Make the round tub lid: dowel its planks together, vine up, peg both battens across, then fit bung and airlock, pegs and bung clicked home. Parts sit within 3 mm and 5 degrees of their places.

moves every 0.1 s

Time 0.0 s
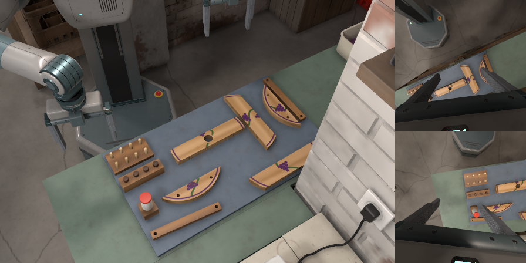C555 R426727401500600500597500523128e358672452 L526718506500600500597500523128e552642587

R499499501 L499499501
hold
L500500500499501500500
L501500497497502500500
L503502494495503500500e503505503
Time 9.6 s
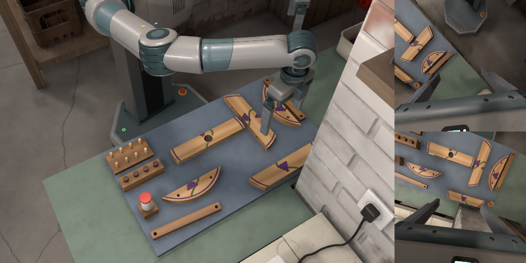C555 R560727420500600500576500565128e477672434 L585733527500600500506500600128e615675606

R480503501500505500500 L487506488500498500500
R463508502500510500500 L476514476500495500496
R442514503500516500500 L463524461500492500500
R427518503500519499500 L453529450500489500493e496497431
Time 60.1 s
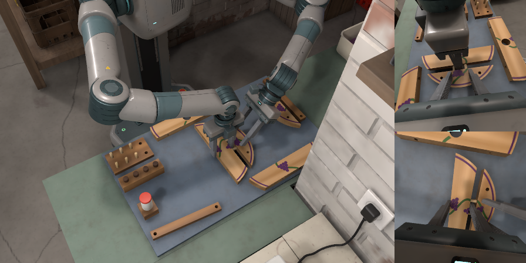C555 R522791436502600501586498552060e442699415 L535785444450581469448500585051e602718541

R501490500514500476500e437516491
R502489500516500474504e434520494
R506491502512500479500e454515497
R509495503e479509499
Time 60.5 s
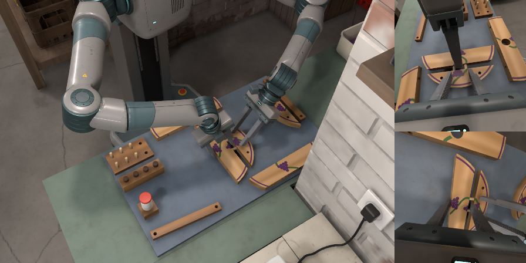C555 R522788436526595516581469549065e423704412 L535785444450581469448500585051e602717541

R514497506
R518498509502500497500
R520497511502500496500
R522497513503499494500
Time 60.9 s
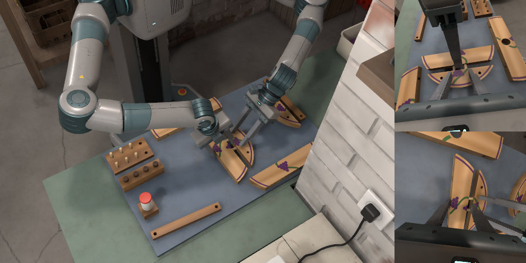C555 R522788436528595517581467548067e423704412 L535785444451582470448500586051e602718541

R521497513503499493500
R517497511
R514497509
hold
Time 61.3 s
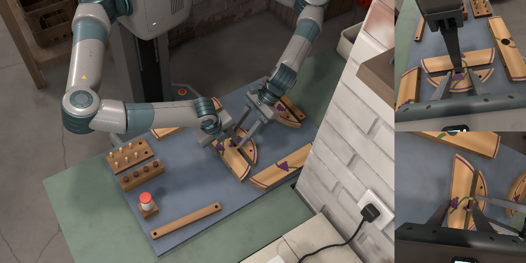C555 R525787437529594518580466549066e424704412 L535785444450581470449500586051e602718541

hold
R514497510503499494500 L494526504
R516497511504499493500 L493528504503501500500
R517496512
R518496513504499492500
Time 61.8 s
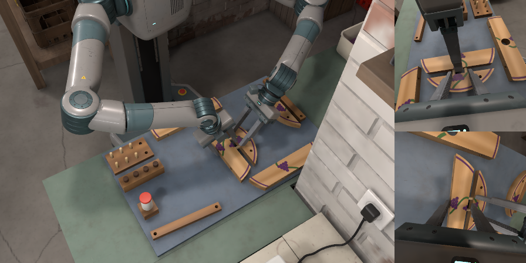C555 R525787437530594518580465549067e424705412 L535785444450581470449500586051e602718541

hold
hold
R498501497500500501500 L501500500500500500500
hold
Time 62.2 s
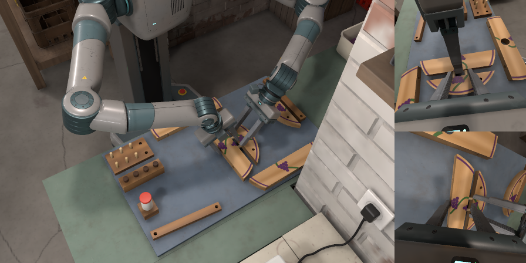C555 R527787438531593519579464549065e425705412 L535785444450581470449500586051e602718542

L501500500
hold
hold
hold
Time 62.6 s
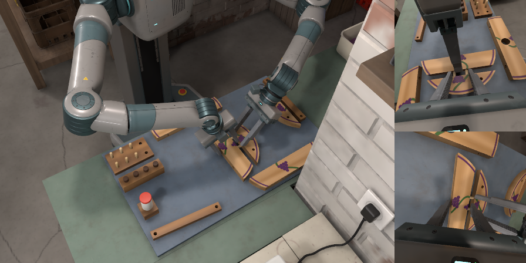C555 R527787437530594519580465549064e424705412 L536785444450581470449500586051e602718542

hold
hold
hold
R499500502498500503500 L500496501
R499499503494500509500 L500487502
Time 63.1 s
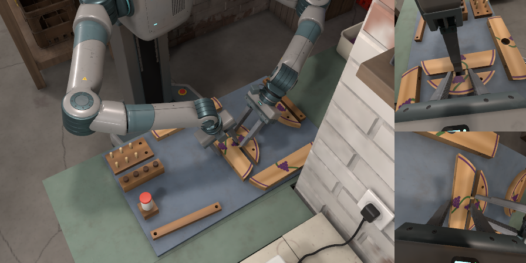C555 R526787437530594518580465549064e424705412 L536785444450581470449500586051e602717542

R499498503491500514500 L505483504
R499496503490500517500 L511487509500499500500
R499496503489501518500 L515497511
R499496503489501518500 L515506511
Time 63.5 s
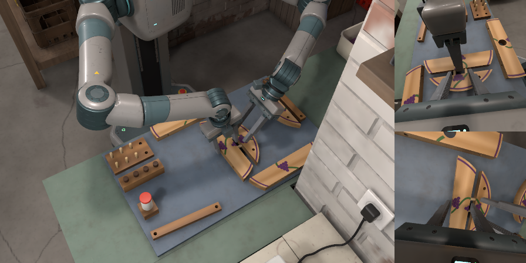C555 R526787438514599509584484551064e436699414 L538781446450581470448500586051e604715544

R499497502490500514500 L510511508
R499498501494500509500 L506512505
L501513503
L498514502501500499500
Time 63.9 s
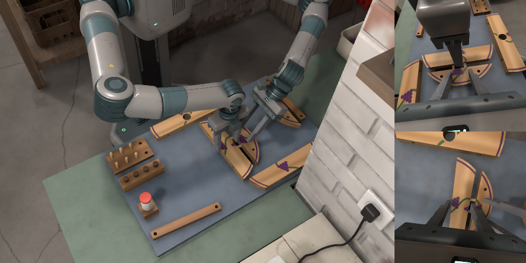C555 R526786438501600500586499552064e446695416 L541785447450581470448500586051e605718546

L495516502502500499500
L494522503503500499500
L493525503
hold
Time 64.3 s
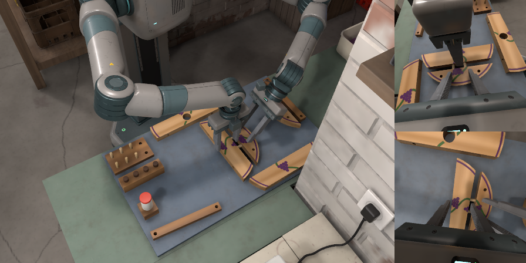C555 R526786439501600500585499552064e447695416 L541785447451581469448500585051e605718546

hold
hold
R499500499
hold
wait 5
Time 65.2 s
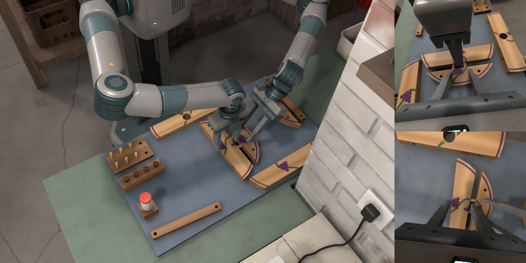C555 R526786439501600500586499552064e447696416 L541785447451581469448500585051e605718546

R499500499
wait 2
R501502497
R502505496
R502509496 L493525503
R501512498
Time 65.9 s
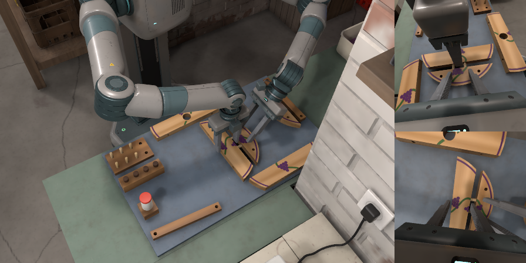C555 R526787438501600500585499552064e447696416 L541785447451581469448500585051e605718546

R500514499e505505501
R499513499
R500509499
hold
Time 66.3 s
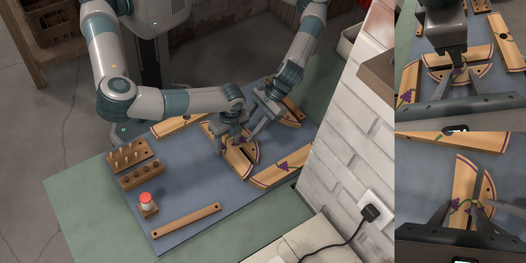C555 R526791438501600500586499552064e448698416 L541785447451581469448500585051e605718546

hold
hold
R499500499500500500480
hold
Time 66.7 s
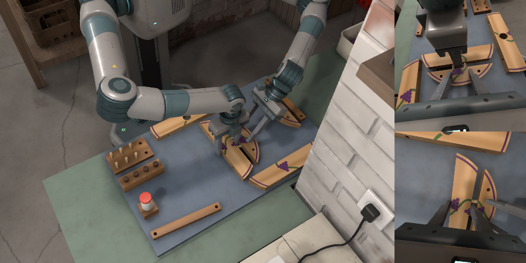C555 R526791438501600500586499552055e448698416 L541785447451581469448500585051e605718546

hold
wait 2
R498500499
hold
hold
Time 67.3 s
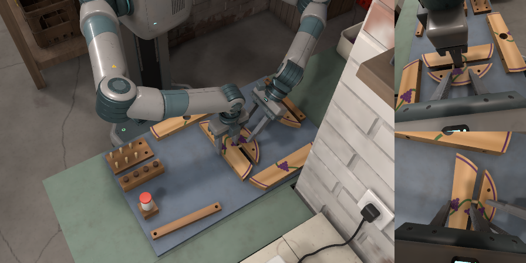C555 R526791438501600500586499552055e448698416 L541785447451581469448500585051e605718546

hold
R501500500
R502500501
R503500501
R503500501
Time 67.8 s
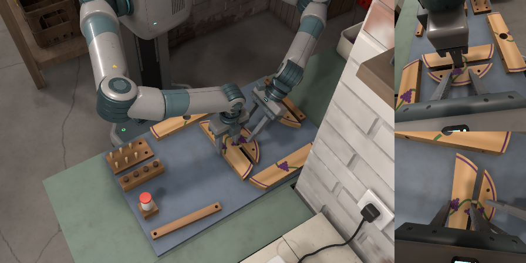C555 R526791438501600500586499552055e448698416 L541785447451581469448500585051e605718546

hold
hold
hold
hold
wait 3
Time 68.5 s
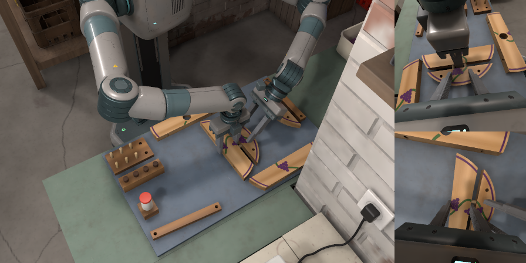C555 R527791439501600500585499552055e449698416 L541785447451581469448500585051e605718546

hold
R500500499500500500510
R500500499500500500504
hold
hold
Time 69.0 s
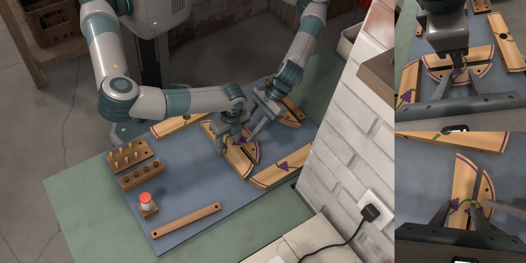C555 R527791439501600500585500552059e449698416 L541785447451581469448500585051e605718546

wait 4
R499500499501500499500
R499496499505500492500
R499491499510500484500
R499489498515500477500
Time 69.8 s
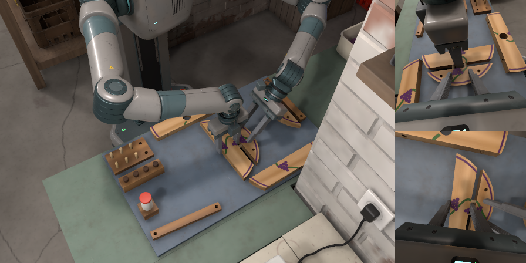C555 R527790439507600504585491552059e443699415 L541785447450581469448500585051e605718546

R499490498516500475505
R504493500512500481500
R509495503
R514497506503500495500
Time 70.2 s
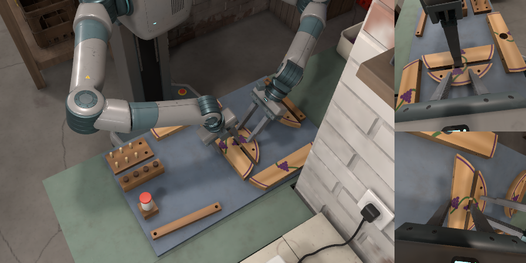C555 R528787439529594518580466549064e427705413 L541785447451582469448500585051e605718546

R514499508501500497500
R512500508501500497500
R510500507502499497500
R508500505502499497500
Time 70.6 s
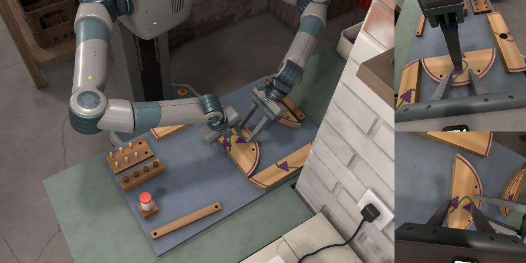C555 R531787441532593519579463549065e428706413 L541785447451581469448500585051e605718546

R507500505
L493525503503501500500
hold
hold
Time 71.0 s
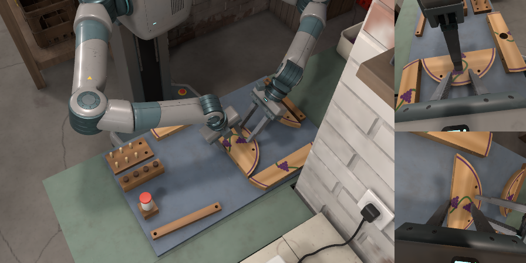C555 R531787441531593519579463549066e429706413 L541785447451582470448500585051e605718546

hold
R503500502501500499500
R499500499500501500500 L493525503
R498499498500501501500
R497495497e496494500 L494523503e494512493
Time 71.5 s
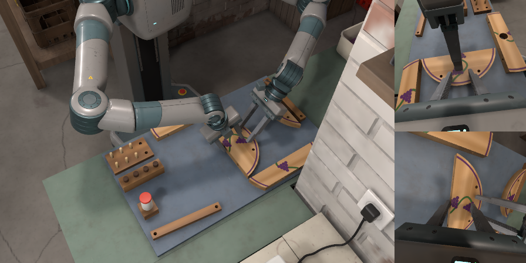C555 R531787441530594518580465549065e429706413 L541785447451581469448500585051e605718546

R496484497e495489500 L496513502502500500500e498504498
R495473496500501499500e492483499 L498501502501500500500e500498499
R488469494497506499500 L495489503e501493500
R479471491493512499497 L489479505500500500497e502485500
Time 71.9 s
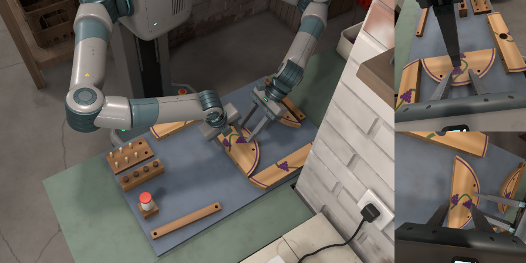C555 R529780439531593517581464547064e426701413 L541785447451581470448500585051e605717546

R463481486487520501500 L474476511e501485499
R450492481483527502495 L462482517500500500492e499487496
R442499479481532503500 L455493521e497491493
R439503479480535504494 L455502520500500500493e495498491
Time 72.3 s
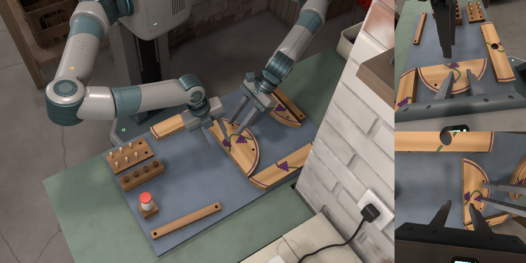C555 R515776433531595493592472529056e415694413 L530779452451581470448500585040e605712545

R438503481480536506500 L462510517e495504492
R436502484480537508495 L471514513500500500497e495509493
R434503488481537510500 L482517509e496511495
R433503490482537512495 L490516505e496510495
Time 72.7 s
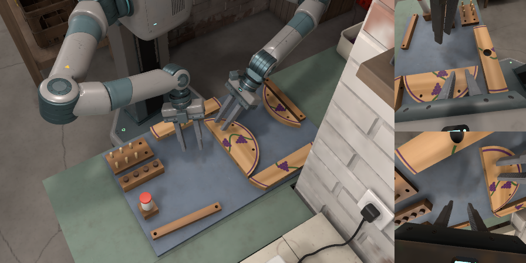C555 R494777428515592463598482495045e413693413 L520783456451582470448500585030e604713543

R432503493483537513500 L494516503e497510497
R432503496485537514495 L496517503501500500500e497510497
R434502500487534515500e524502499 L496519503502501499500
R438502502489532514496e524495501 L496524504503501499500
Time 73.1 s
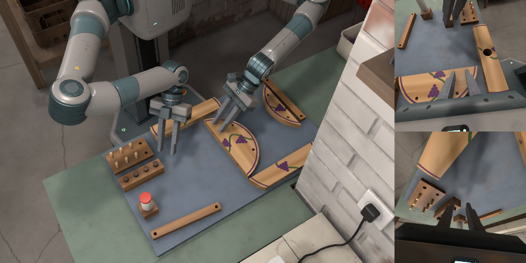C555 R472778426484584448590491458035e419694413 L519785456451581469448500585030e603715542

R445502503491528514500e520492500 L495525504
R451503502493525512500e515494501
R459502502495521511500e511497501
R467502502497517508495
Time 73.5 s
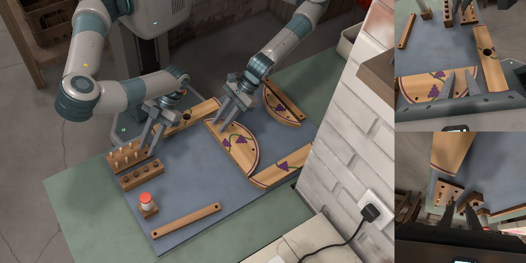C555 R456779427458575449575497434031e424692413 L519785456450581469448500585030e603715542

R475501502498513506500
R482501502499509505500
R489501501499506503500
R495500500
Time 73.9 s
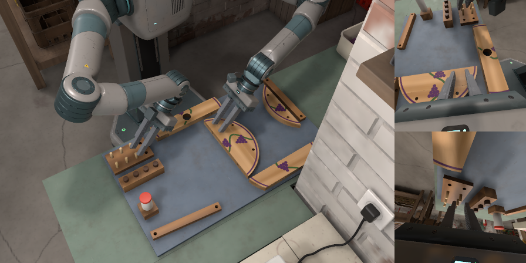C555 R449779428447571453566500425026e424693413 L519785456450581469448500585030e603715542

hold
hold
hold
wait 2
R500508499
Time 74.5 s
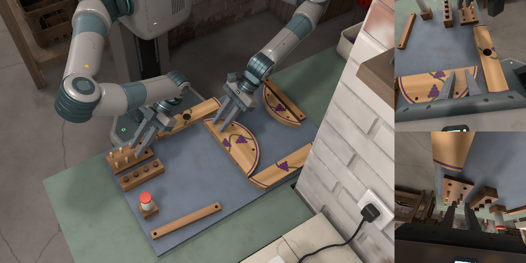C555 R448779428447571454565500424026e424693413 L519785456450581469448500585030e603715542

R500515499
R499518499 L495525504
R500515499
R500510499
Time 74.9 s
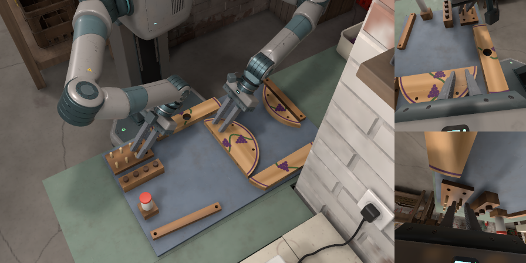C555 R448784428446571454565500424026e425697413 L519785456450581469448500585030e603715542

R500505499500500500474
hold
hold
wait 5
R500498500
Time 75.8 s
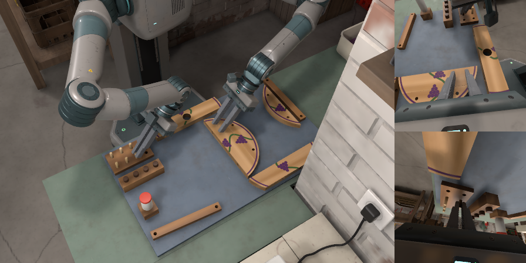C555 R448785428446570454565500424009e426697413 L519785456450581469448500585030e603715542

R500487500
R500473500501500500500e497473502
R502461500502500498500e495456505
R506456502504501496500e488452506
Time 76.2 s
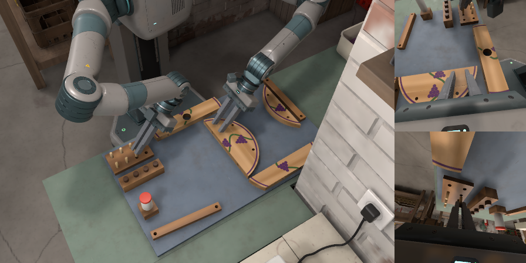C555 R449778428447571454565500424009e425691413 L519785456450581469448500585030e603715542

R516466505508502491500e480463505
R527481509514502485500
R538498513519503477500
R547508516523504472500
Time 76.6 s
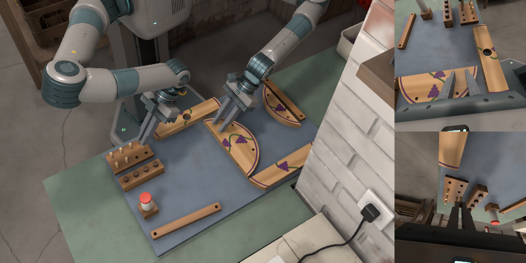C555 R456770431457584465564500423009e417681415 L519785456450581469448500585030e603715542

R552514518525504468500
R554516519526504466500
R555517519526504465500
R555516518526504464500
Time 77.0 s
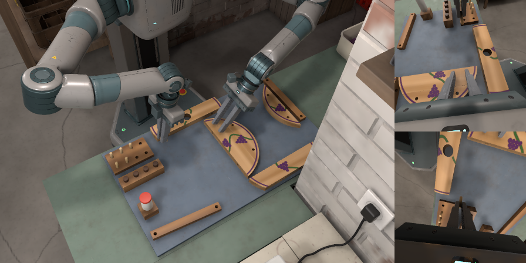C555 R473774437490599493560501420009e402688415 L519785456450581469448500585030e603715542

R555516518525505464500
R554515518524505465500
R551515517522505467500
R547514516520504469500
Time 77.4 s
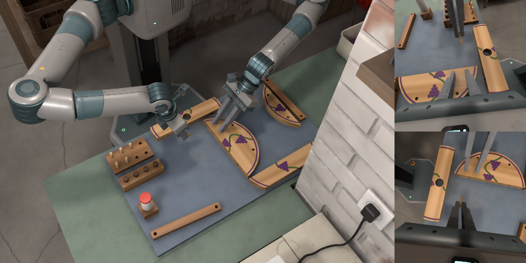C555 R491779443528594520556501417009e390700417 L519785456450581469448500585030e603715542

R542514514518504472500
R536515512515503475500
R528518508512503480500e493528504
R520521506509502485500e499522502
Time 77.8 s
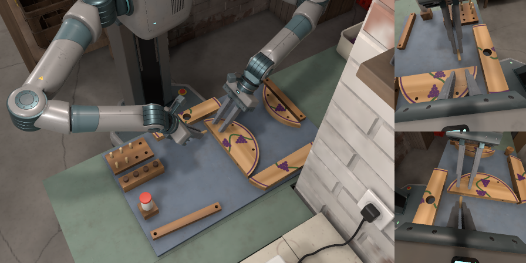C555 R504784448553577534554500416009e386711418 L519785456450581469448500585030e603715542

R512520504505502491500e502516501
R506517502503501495500
R502510501
hold
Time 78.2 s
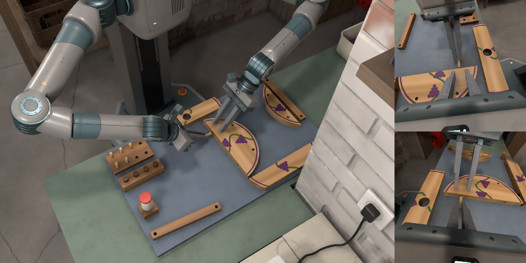C555 R507789449560571537552500415009e386715419 L519785456450581469448500585030e603715542

hold
hold
R500501500
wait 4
R500501500
hold
hold
R502500502
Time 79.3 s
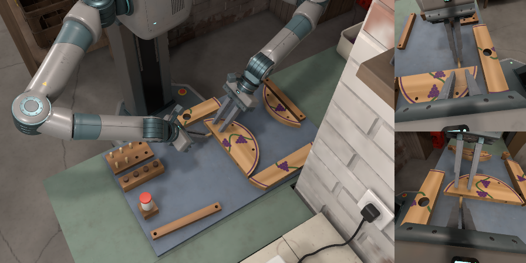C555 R507790449560571537552500415009e386716419 L519785456450581469448500585030e603715542

R504500503
R507500505
R508500506
R510500508500500499500
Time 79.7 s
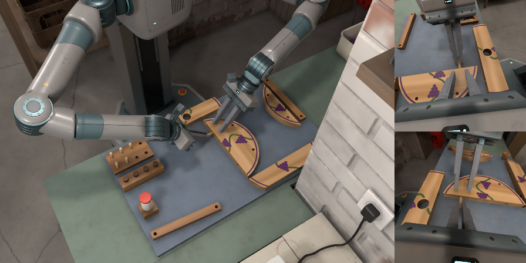C555 R508790450560571537552500415009e388716418 L519785456450581469448500585030e603715542

R513499510501499498500
R514499512
R516499513
R516499513
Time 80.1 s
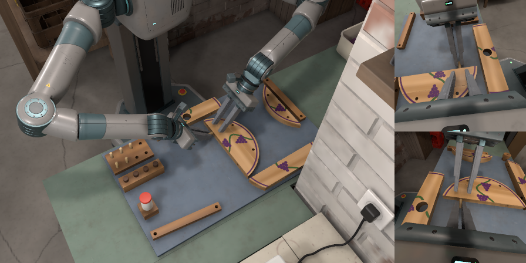C555 R510790451560571537552500415009e390716417 L519785456451582470448500585030e603715542

R516499513
R513499511502499498500
hold
hold
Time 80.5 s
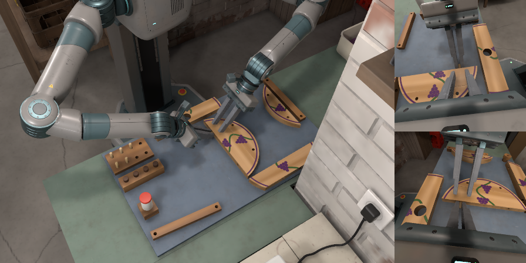C555 R512790452560571537552500415009e392716417 L519785456451582470448500585030e603715542

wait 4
R505500505501500499500 L497513502501500500500
R501500501500500500500 L498502501500500501500
R500500500 L500491498
R500501500500500500512 L503481494
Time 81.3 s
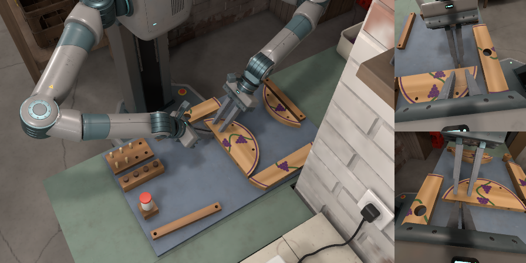C555 R512790452560571537552500415009e392716417 L519785456450581470448500585030e603715543

L510476482
L518479471
L526489459
L531497452
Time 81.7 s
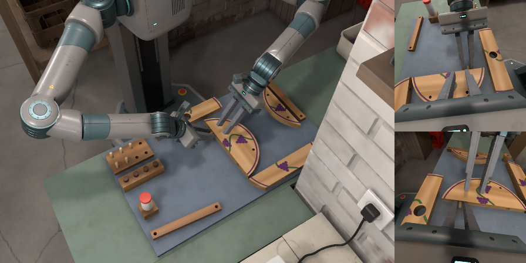C555 R512790452560571537552500415021e392716417 L523779448450581470448500585030e601713540

R500500501 L532501450
R500498501 L531503453
R499487501 L528504459
R497475501499500502500 L524505465
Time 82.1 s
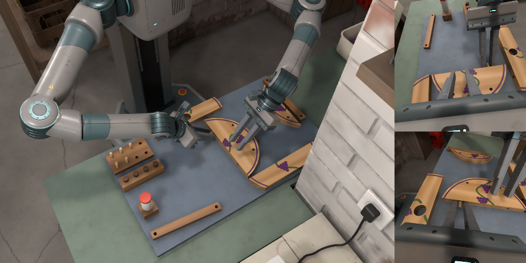C555 R512789452560571537552500415021e391716417 L534779431450581471448499586030e595716532

R488468499496501507500 L518510474
R476470497492502514500e497466498 L513514482
R461480494487503522500 L508515489e490508491
R449490491483503529500 L504514495
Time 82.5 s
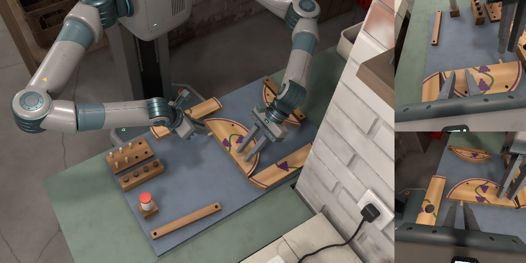C555 R506780451551580530551500414021e390706417 L539783424450581470448499585030e591719527

R441496488481504534500 L500514499
R437499487480505536503 L497517501501500499500
R436499486480505538500 L495520502502500499500
R435500485480505538500 L493526503
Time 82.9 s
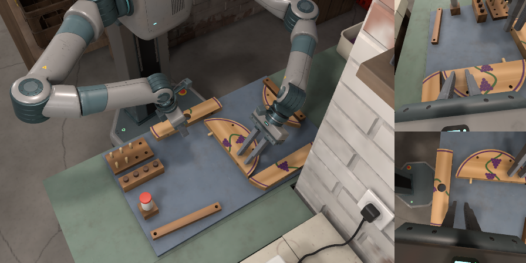C555 R486779447518598510546500411024e395695416 L539785423451581470448500585030e590720526

R436500484481504539500e547475494 L493527503
R437500484482504538500
R440500485483504537500
R443500486485504535500
